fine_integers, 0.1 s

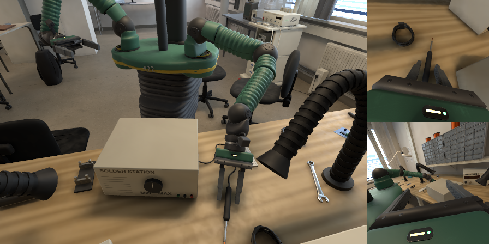R 342 -209 1058, 24 97 -7, 97 -24 2, 110. L 618 452 744, 69 6 -72, 8 -100 0, 42. Base. Camera 990 443 1288, -76 -27 -59, -32 95 -1
34189,-20923,105750,-14375,-11464,-13571,11000,61795,45186,74443,-28823,-1199,-11676,4164,0,0,0

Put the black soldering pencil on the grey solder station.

34191,-20910,105751,-14364,-11466,-13582,11000,61800,45158,74472,-28819,-1200,-11679,164,-4,3,0
